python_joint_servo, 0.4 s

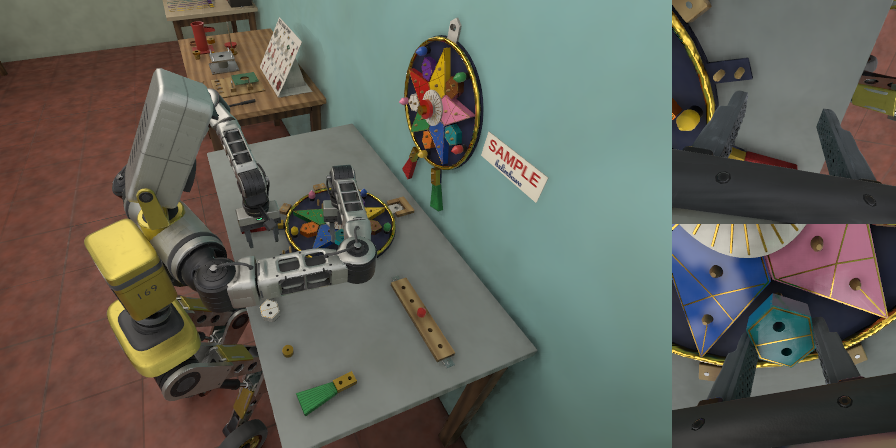R joints 91 34 -88 91 -88 102 7, 460 -165 55, -10 -12 -99, 77 -64 0, 47. L joints 118 4 -99 116 113 -73 -7, 257 -47 96, 0 0 -100, -92 39 0, 62. Torso joints 291. Base. Camera -96 -746 900, 48 53 -70, 74 -67 0
right.servo_j([1.582, 0.587, -1.534, 1.586, -1.543, 1.773, 0.124])
right.gripper.move(0.047)
left.servo_j([2.061, 0.073, -1.728, 2.024, 1.972, -1.270, -0.126])
left.gripper.move(0.062)
torso.move(0.291)
base.move(0.000, 0.000, 0.000)

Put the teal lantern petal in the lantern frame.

right.servo_j([1.578, 0.587, -1.536, 1.582, -1.546, 1.769, 0.113])
right.gripper.move(0.037)
left.servo_j([2.058, 0.074, -1.727, 2.021, 1.975, -1.272, -0.131])
